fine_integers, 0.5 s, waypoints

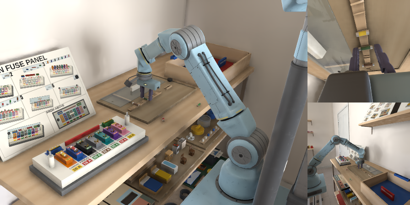R 608 -138 35, 0 0 -100, -100 -2 0, 34. Base. Camera -158 892 677, 50 -73 -47, -81 -59 5
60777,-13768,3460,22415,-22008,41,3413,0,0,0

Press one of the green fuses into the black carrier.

60783,-13755,3453,22410,-22006,48,0,0,46,1
